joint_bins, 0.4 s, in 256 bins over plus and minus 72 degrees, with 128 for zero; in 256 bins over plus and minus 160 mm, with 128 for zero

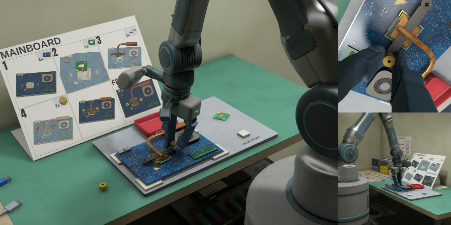R joints -26 31 129 12 11 66, 430 202 51, 12 10 -99, 78 60 16, 16. Torso joints 205. Camera -555 439 710, 85 -20 -49, -26 -96 -5

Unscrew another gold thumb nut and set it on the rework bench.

129 128 128 141 129 100 0 128
